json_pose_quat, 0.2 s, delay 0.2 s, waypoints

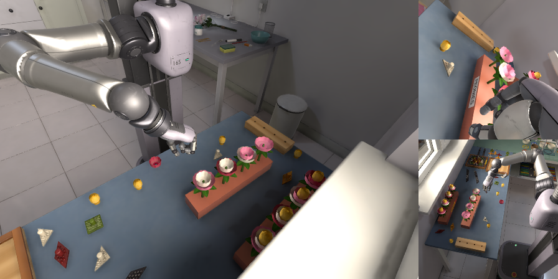R 422 -217 144, 0 0 -100, 46 89 0, 8, tips 12 25 105, 13 54 106, 5 37 62, -8 34 55. Base. Camera 723 -423 549, -51 50 -70, 66 75 6
{"arm": {"position": [0.422, -0.217, 0.144], "rotation": [0.000, 0.239, 0.971, 0.000], "gripper": 0.008, "thumb": [0.012, 0.025, 0.105], "index": [0.013, 0.054, 0.106], "middle": [0.005, 0.037, 0.062], "ring": [-0.008, 0.034, 0.055]}, "base": [0.000, 0.000, 0.000]}

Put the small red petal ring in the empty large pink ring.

{"arm": {"position": [0.336, -0.226, 0.109], "rotation": [0.000, 0.106, 0.994, -0.002], "gripper": 0.009, "index": [0.012, 0.054, 0.106]}}
